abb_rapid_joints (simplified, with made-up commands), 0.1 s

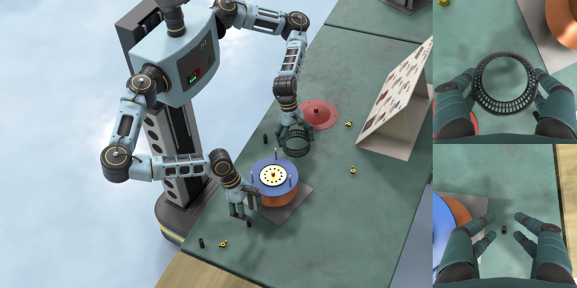R joints 75 72 -89 116 -119 63 -39, 502 -299 893, 41 0 -91, 0 -100 0, 30, tips 18 -23 131, 19 23 131, -19 23 131, -19 -23 131. L joints 65 39 -83 111 -125 73 -51, 464 61 862, 28 -20 -94, -57 -82 0, 90, tips 19 53 131, 19 -54 131, -19 -53 131, -19 53 132. Torso joints 697. Base. Camera 1097 -1034 2292, -46 49 -74, 81 57 -13
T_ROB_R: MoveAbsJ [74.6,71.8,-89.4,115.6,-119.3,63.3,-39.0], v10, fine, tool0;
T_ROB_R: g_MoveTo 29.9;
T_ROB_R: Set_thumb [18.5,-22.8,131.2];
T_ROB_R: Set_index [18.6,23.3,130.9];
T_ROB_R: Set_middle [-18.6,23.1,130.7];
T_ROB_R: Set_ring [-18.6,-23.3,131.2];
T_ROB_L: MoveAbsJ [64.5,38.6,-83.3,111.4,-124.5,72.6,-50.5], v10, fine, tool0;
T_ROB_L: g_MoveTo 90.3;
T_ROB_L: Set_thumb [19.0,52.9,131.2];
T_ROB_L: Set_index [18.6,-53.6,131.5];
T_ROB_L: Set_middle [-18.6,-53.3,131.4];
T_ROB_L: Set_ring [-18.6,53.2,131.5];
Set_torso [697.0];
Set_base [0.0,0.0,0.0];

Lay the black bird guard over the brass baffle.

T_ROB_R: g_MoveTo 30.6;
T_ROB_R: Set_thumb [18.5,-23.0,131.2];
T_ROB_R: Set_index [18.6,23.8,131.3];
T_ROB_R: Set_middle [-18.6,23.2,131.1];
T_ROB_R: Set_ring [-18.6,-23.3,131.4];
T_ROB_L: MoveAbsJ [70.1,35.4,-79.6,111.7,-117.4,78.4,-53.2], v300, fine, tool0;
T_ROB_L: g_MoveTo 75.5;
T_ROB_L: Set_thumb [18.7,38.0,132.2];
T_ROB_L: Set_index [18.6,-29.8,132.1];
T_ROB_L: Set_middle [-18.6,-29.1,131.8];
T_ROB_L: Set_ring [-18.6,29.3,132.2];
